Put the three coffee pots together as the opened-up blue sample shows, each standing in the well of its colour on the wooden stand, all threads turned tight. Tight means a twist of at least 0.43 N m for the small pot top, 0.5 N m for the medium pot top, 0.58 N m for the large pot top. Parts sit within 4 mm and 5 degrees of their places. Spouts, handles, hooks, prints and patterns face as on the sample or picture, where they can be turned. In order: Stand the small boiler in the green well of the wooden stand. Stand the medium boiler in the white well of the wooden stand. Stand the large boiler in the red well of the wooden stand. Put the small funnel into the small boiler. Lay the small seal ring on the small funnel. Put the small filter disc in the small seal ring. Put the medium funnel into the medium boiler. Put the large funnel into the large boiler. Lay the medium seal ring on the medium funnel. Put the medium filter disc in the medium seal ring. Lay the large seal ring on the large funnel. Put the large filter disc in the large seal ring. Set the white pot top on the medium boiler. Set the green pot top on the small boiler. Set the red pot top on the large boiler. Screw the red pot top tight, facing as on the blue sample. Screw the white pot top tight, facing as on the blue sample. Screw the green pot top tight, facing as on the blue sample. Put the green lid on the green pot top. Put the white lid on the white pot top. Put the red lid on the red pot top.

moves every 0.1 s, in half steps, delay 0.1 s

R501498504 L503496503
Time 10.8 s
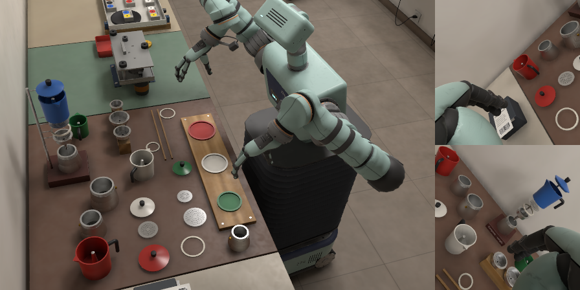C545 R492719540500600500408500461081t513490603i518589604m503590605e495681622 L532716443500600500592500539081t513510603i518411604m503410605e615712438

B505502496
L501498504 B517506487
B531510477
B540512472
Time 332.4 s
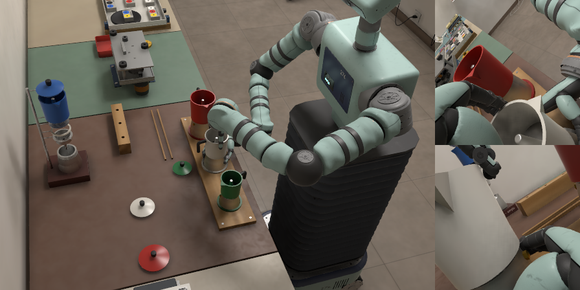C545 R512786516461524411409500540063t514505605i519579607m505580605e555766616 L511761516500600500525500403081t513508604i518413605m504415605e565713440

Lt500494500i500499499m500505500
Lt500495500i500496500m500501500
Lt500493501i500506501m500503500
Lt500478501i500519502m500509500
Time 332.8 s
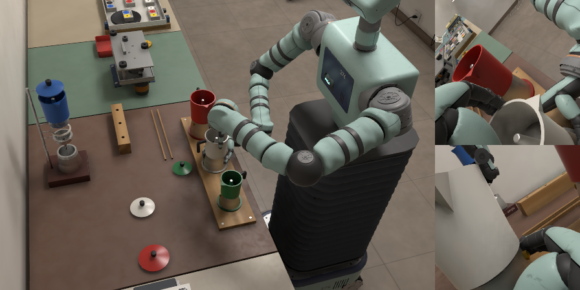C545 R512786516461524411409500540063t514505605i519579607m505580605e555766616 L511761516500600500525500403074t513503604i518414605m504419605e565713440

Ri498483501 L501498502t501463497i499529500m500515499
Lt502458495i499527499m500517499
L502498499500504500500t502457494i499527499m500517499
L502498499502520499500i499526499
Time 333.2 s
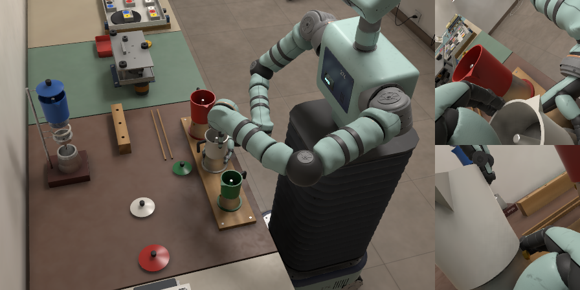C545 R512786516461524411409500540063t514505605i519579607m505581605e555766616 L511761516500600500525500403068t513501605i518420606m503421605e565713440

L500498500500536500500
L500498500500542500500
L501498502500542500500
L500498500500542500500
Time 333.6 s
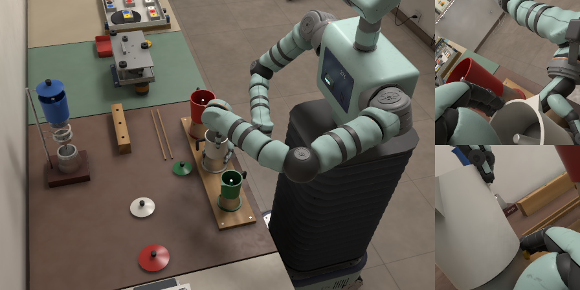C545 R512786516461524411409500540063t514505605i519579607m505581605e555766616 L511761516500600500502500400068t514501605i518420606m503421605e562713444

L500498500500544500500
L501498502500544500500
L503498501500544500500
L503498501500544500500t500458493m502516498
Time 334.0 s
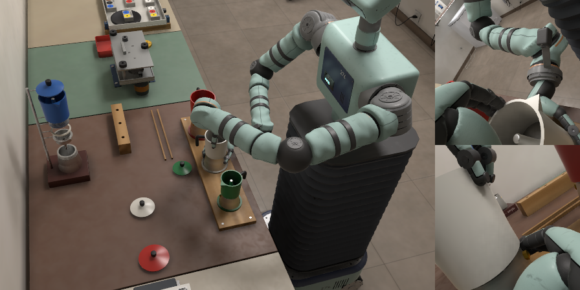C545 R512786516461524411409500540063t514505605i519579607m505581605e555766616 L511761516500600500470500405068t514501605i518420606m503421605e558711451

L503498501500544500500
L503498501500544500500
L503498501500544500500
L503498501500544500500
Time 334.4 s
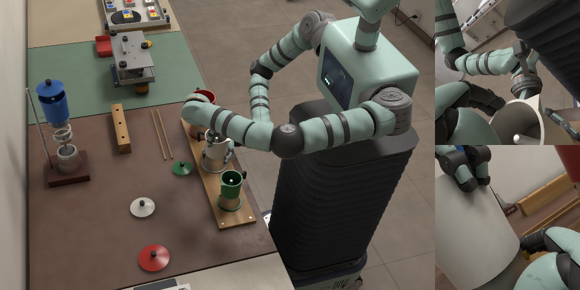C545 R512786516461524411409500541063t514505605i519579607m505581605e555766616 L511761516500600500440500420068t514501605i518420606m503421605e555707460

L503498501500542500500t498458494
L503498501498534501500
L504498500498522501500
L504498499500518500500
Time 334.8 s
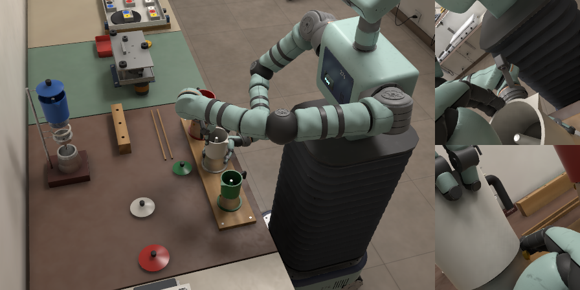C545 R512786516460524411409500541063t514505605i519579607m505581605e555766616 L511761516500600500420500440068t517501605i517420605m503421605e552704470

L504498499500518500500t494458494
L504498499500518500500
L504498499500518500500t492458493
L504498499500518500500
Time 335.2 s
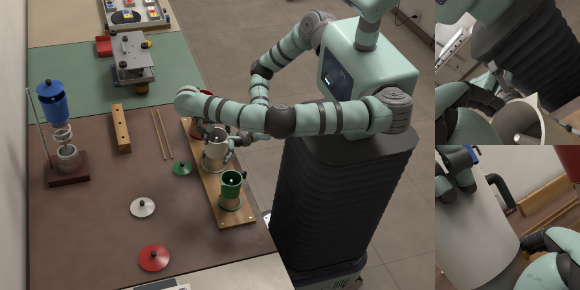C545 R512786516460524412409500541063t514505605i519579607m505581605e556766616 L511761516500600500414500449067t518501605i516420605m502421605e552704473

L504498499500518500500
L504498499498518501500t491458493i501526499
R502498499500500500500 L502498499500498500500
Lt489458493
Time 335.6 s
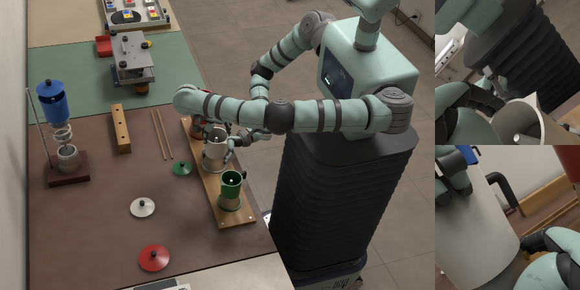C545 R511786516459524412409500542063t514505605i519579607m505581605e556766616 L511761516500600500409500458067t518500605i516420605m502421605e551703477

hold
hold
hold
R503496501t498533494i499486502m500484500 L504498500500498500500
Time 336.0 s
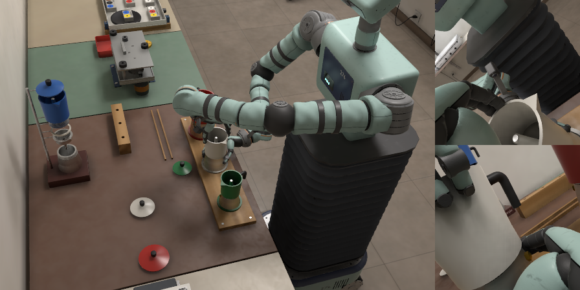C545 R511786516458524412410500543063t514506605i518580607m505581605e556767615 L511761516500600501411500454067t514500605i518420605m503420605e551703475

R503494501t499514499i500494501m500493500 L504498500500494500500
R503492503t500499500i501500500m500501500 Li500526499m503518498
Ri501500500 L504498500500500500500
R506494504t500498500i500501500m500502500
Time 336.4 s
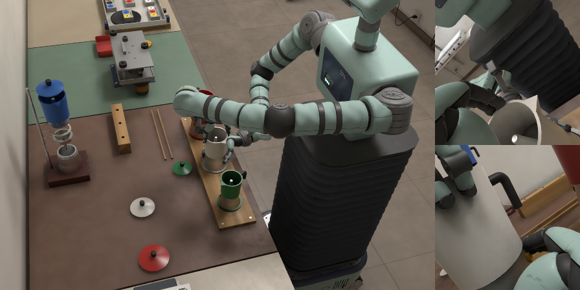C545 R511785516458524412410500543065t514505605i517582606m505582606e556766616 L511761516500600501413500450067t510500604i519420605m504419605e551703474

R506496504t500498500i500501500m500502500 Lt502459494
R508494510t500496500i500503499m500504500
R512492519t500487498i500511494m500509498 Lt506459494m499519498
R520488535t499486498i500514493m499510498 Lt507459494
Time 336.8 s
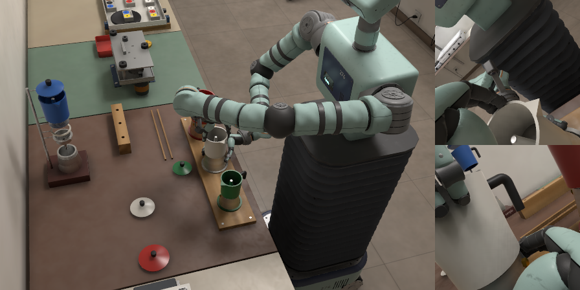C545 R512785518459524412409500542071t514501605i518584606m505585605e556766618 L511761516500600501413500450067t505500604i521421606m506419605e551703474

R529484549t499490498i500510495m499506498
R547482557i500502499m499500500 Lt508459494i496525499
R563480559i500497502m500497501
R571480552i500496503 Lt508458494
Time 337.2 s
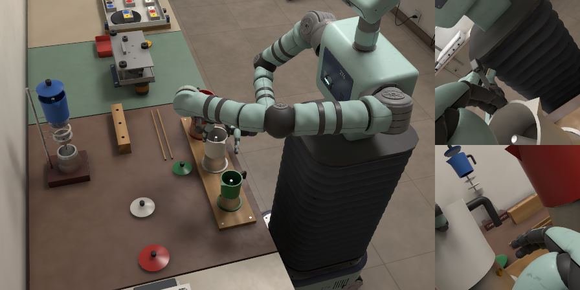C545 R519782527460524412409500542081t513488603i518596600m504593604e561764628 L511761516500600501413501451067t508500604i520421606m505419605e551703474

R570480544i500496503
R559484535i500496502
R544488526
R524492512
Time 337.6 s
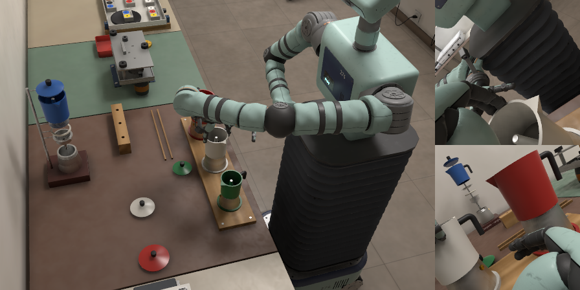C545 R533778538460524412409500542081t513488603i518592603m504591605e571763638 L511761516500600501413500451068t512500604i519420605m504420605e551703474

R510496503
hold
Lt505458494
L502498499500504500500
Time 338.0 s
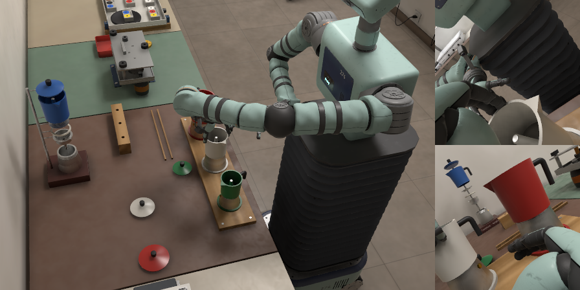C545 R536777540460524412409500542081t513488603i518590604m504591605e573763640 L511761516500600501413500451068t512500604i519420605m504420605e551703474

L502498499500522500500
L502498499500540500500
L503498501500548500500
L504498500500546500500i498525499m501516499
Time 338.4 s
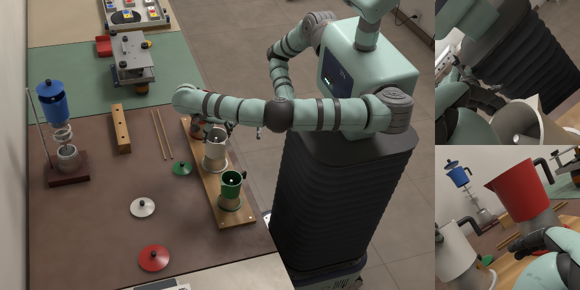C545 R536777540459524412409500542081t513488603i518590604m504591605e573763640 L511761516501600501406501466068t515501605i518420605m504421605e551703480

L504496500500528500500
hold
L506498498
hold
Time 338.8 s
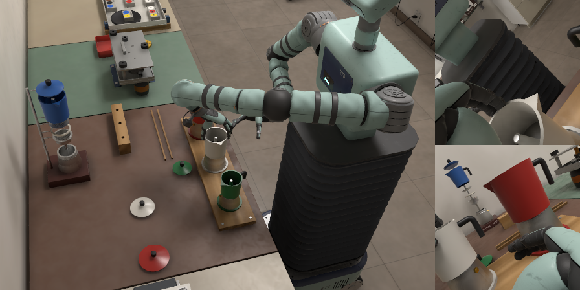C545 R536777540459524412409500542081t513488603i518590604m504591605e573763640 L510761516501600501401501486068t516501605i518420605m503421605e551702488

Lt500467497i499519500m501513499
Lt500489501i499506501m500504500
L506496498t500501500i500499500m500499500
L506494498t500501500i500499500m500499500
Lt500501500i500499500m500498500
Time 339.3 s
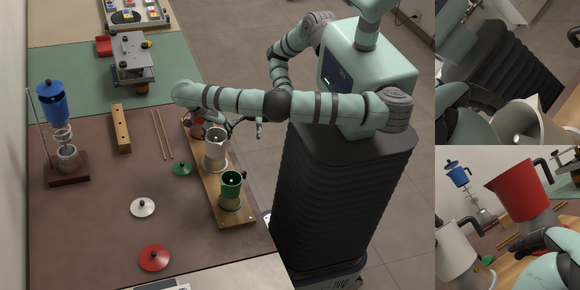C545 R536777540460524412409500542081t513488603i518590604m504591605e573763640 L511761516501600501401501486070t516502604i518419605m503420605e551702487

L504494499t500501500i500498500m500498500
L504492499t499505500i500495500m500494500
L506486498t498510498i500489497m500490499
L506478498t498508498i500493498
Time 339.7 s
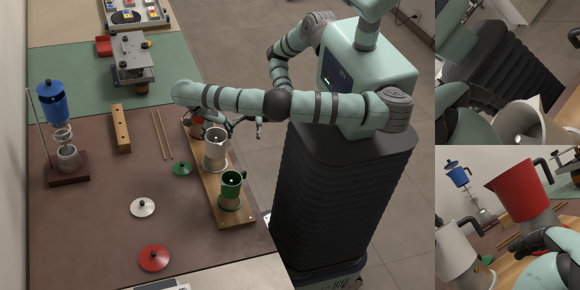C545 R536777540459524412409500542081t513488603i518590604m504591605e573763640 L510760516501600501401501486077t515505604i518415605m503417605e551702488

L504466499
L504456499
L506446498
L506440498
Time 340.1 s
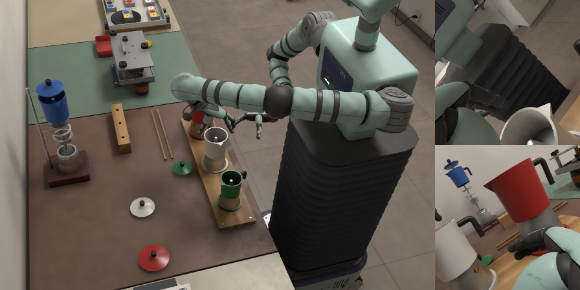C545 R536777540460524412409500542081t513488603i518590604m504591605e573763640 L510754516501600501401501486081t514513602i518409604m503408604e551697486

L506444500
L504454499t499500500
L504472499
hold
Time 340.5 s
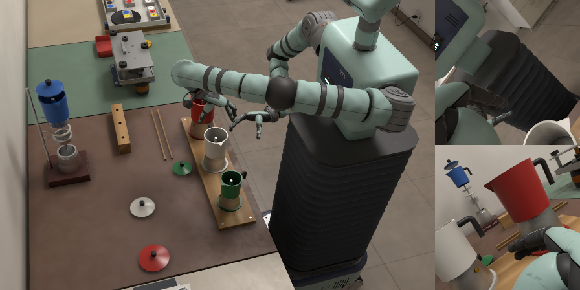C545 R536777540459524412409500542081t513488603i518590604m504591605e573763640 L511742516501600501401501486081t513513602i518409604m503408604e552690486

hold
hold
hold
hold
L507498497
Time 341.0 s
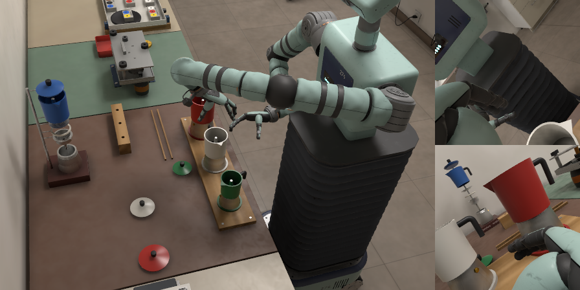C545 R536777540460524412409500542081t513488603i518590604m504591605e573763640 L511741516501600501401501486081t513513602i518409604m503408604e552689486

hold
hold
hold
B500504500
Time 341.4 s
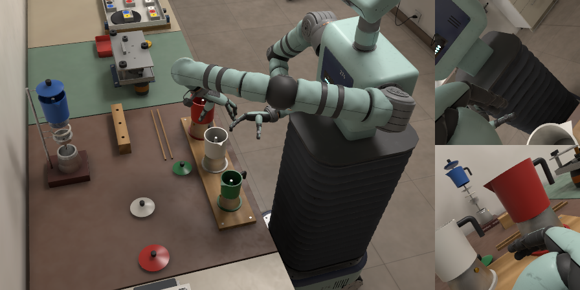C545 R536777540460524412409500542081t513488603i518590604m504591605e573763640 L511741516501600501401501486081t513513602i518409604m503408604e552689485

B500515500
R502496495 L506496493501502502500 B501529499
B502542499
B502552499
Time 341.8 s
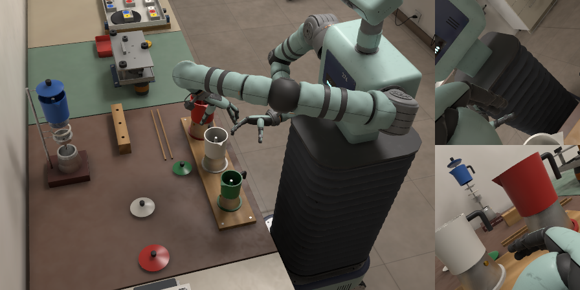C545 R538777532459523412409500542081t513488603i518590604m504591605e575763634 L513741509500600500401500488081t513513602i518409604m503408604e553689478

B502556499
L506498500 B502555499
B501549499
B501538499
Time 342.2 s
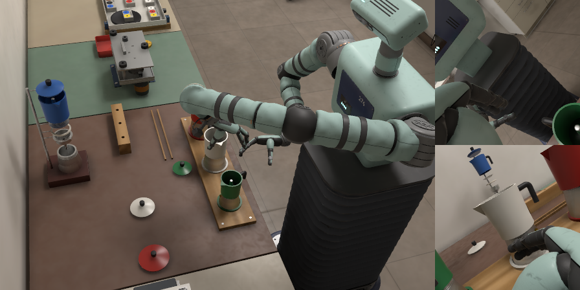C545 R545777507459524412409500542081t513488603i518590604m504591605e581763611 L519741483500600501401500488081t513513602i518409604m503408604e559689456

B501525500
hold
hold
hold
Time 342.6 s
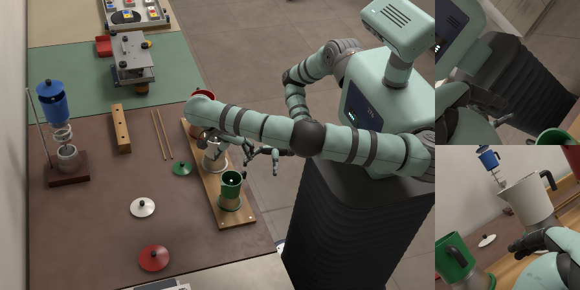C545 R547777498459524412409500542081t513488603i518590604m504591605e584763600 L522741475500600501401500488081t513513602i518409604m503408604e562689445

hold
hold
hold
hold
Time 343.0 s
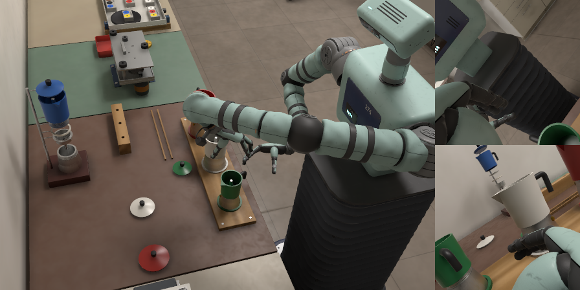C545 R547777500459524412409500542081t513488603i518590604m504591605e584763600 L521741476500600501401500488081t513513602i518409604m503408604e562689445

hold
hold
hold
R507500497494498502500t500503501i500498501m500498501 L506500498500484500500t500501499i500498499m500499499
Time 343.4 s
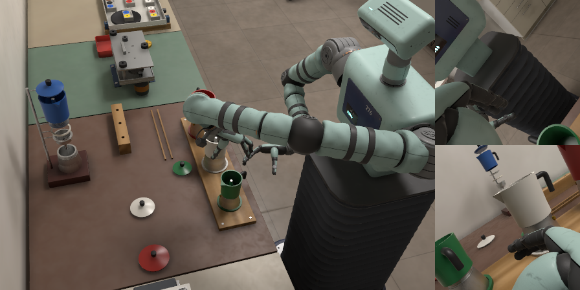C545 R547777500459524412409500542081t513488603i518590604m504591605e584763600 L521741476500600501401500488081t513513602i518409604m503408604e562689445

R510504494491496504500t500505502i500496502m500495501 L505502496500468500500t500505497i500495497m500496497
R509504495494496502500 L505504496500464500500t500504498i500495497
R506500498i500498501m500499500 L505506496500464500500t500502498i500495497
Rt500516503i500490502m500494500 L506506498500464500500
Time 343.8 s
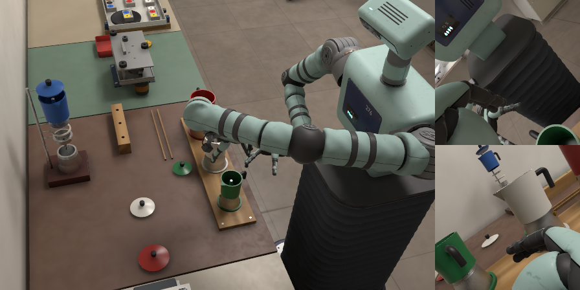C545 R548778499461519410408500540081t513492604i518587605m504586606e585763600 L522743476500600500406500466081t513517600i518408603m503405602e562690439

Rt500504501i500497501m500499500 L506506500501464502500
Rt500497500i500501500 L504506499501462502500
L506508498502462499500
L506508498502464499500
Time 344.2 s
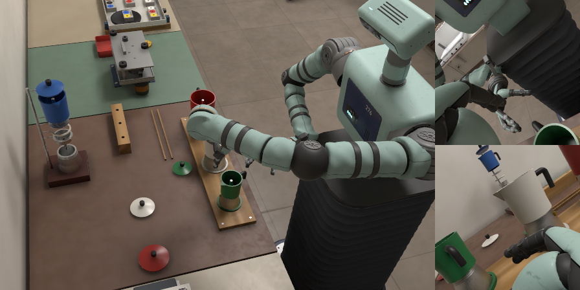C545 R548778499461519410408500540076t513496605i518583606m504585606e585763600 L522745476499600500419500441081t513516600i518408603m503404601e563694428

L503508497500464500500
L505510496500464500500
L506510498500464500500
L504510499500462500500
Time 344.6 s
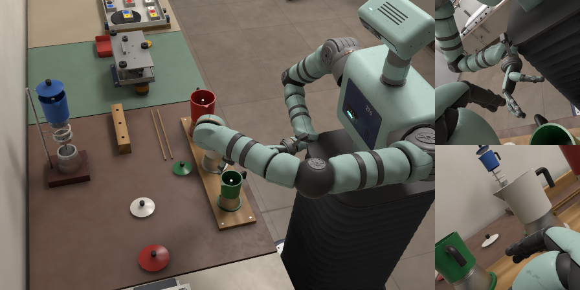C545 R548778499461519410408500540080t513493604i518585606m504585606e585763600 L522747476499600500439500421081t513516600i518408603m503404601e565698419

L504510499502464499500i500497498
L506510498502464499500i500497498
L506510498500464500500i500497498
L504510499500464500500
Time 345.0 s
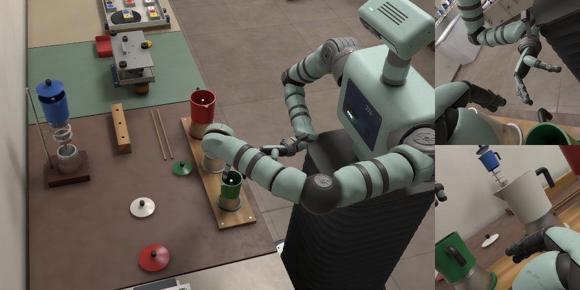C545 R548778499461519410408500540080t513493604i518585606m504585606e585763600 L523750475500600500464500407081t513516600i518408603m503404601e568702411

L504508499500464500500
L504506499500464500500
L504506499500464500500
L504506499500462500500
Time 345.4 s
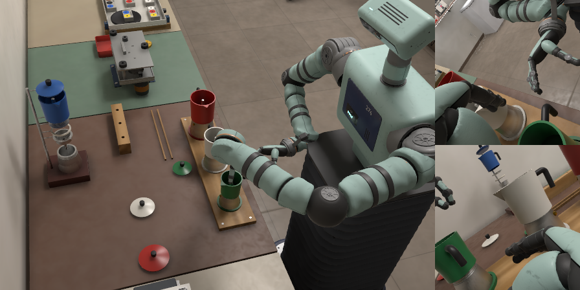C545 R548778499461519410408500540080t513493604i518585606m504585606e585763600 L523753475500600500491500400081t513516600i518408603m503404601e571704404

L504506499502462499500
L504504500502464499500
L504502499500468500500
L504502499500480500500
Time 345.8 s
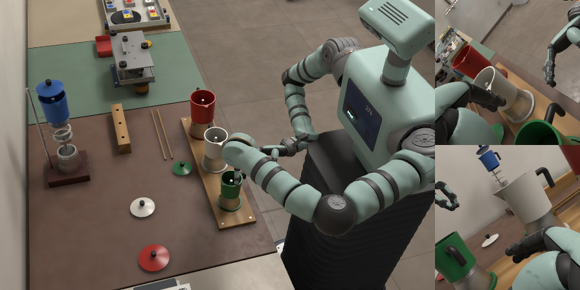C545 R548778499461519410408500540080t513493604i518585606m504585606e585763600 L523754475500600500519500402081t513516600i518408603m503404601e574705399

hold
L503498501
hold
Li500497498
Li500497498
L502496499i500497498
L500496500
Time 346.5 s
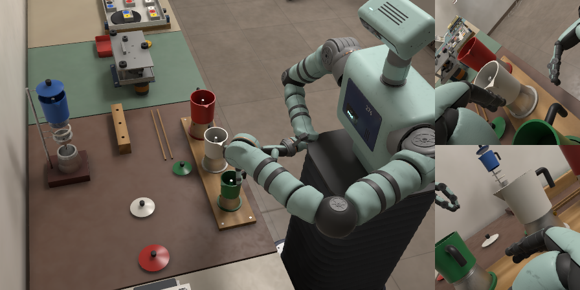C545 R548778499461519410408500540080t513493604i518585606m504585606e585763600 L523755475500600500525500403081t513516600i518408603m503404601e575705398

hold
hold
hold
R487502488 L507496502489502498500
R467508476 L510494503476506494500
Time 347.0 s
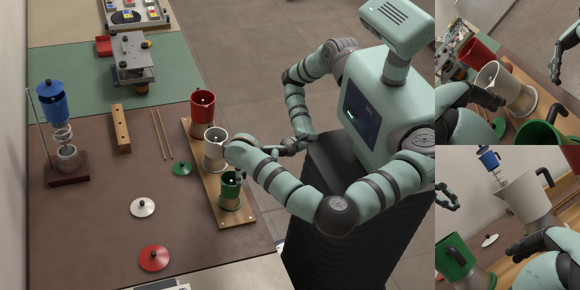C545 R548778499461519410408500540080t513493604i518585606m504585606e585763600 L523755475500600500524500403081t513516600i517408603m503404601e575705398

R451512467 L510496505472508494500
R442516460 L513500506473510495500
R436518450 L510504505473508495500
R435518441 L510510505473508495500
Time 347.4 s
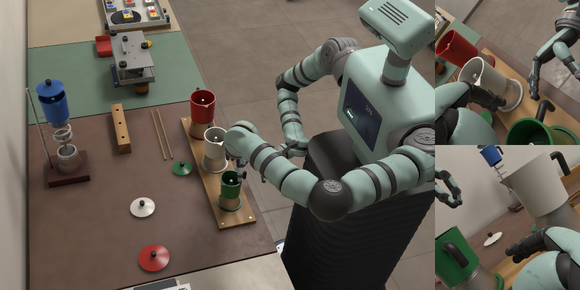C545 R538782492461519410408500540080t513493604i518585606m504585606e577764593 L525755475503598481518480404081t513516600i517408603m503404601e571698405

R447516441 L508512503473508495500
R463512443 L505514502475508497500
R477508455 L503520503482506498500
R487504466 L503522503489504498500i500497498
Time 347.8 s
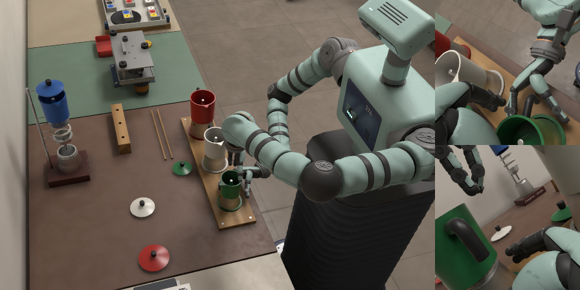C545 R525786479461519410408500540080t513493604i518585606m504585606e569767580 L526758476505592461512461409081t513516600i517408603m503404601e567693414

R495500481 L504514500i500497498
Li500497498
L502498499
Rt500501501m500498500
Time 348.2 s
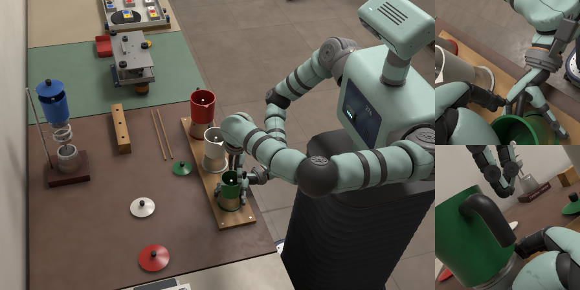C545 R523787474461519410408500540080t513493604i518585606m504585606e568767575 L526761476505590456510456411081t513516600i517408603m503404601e566694417

Rt500503501i500498500m500496500
Rt500504500i500498500m500496500
Rt500503500m500496500
Rt500503500i500502499m500496500
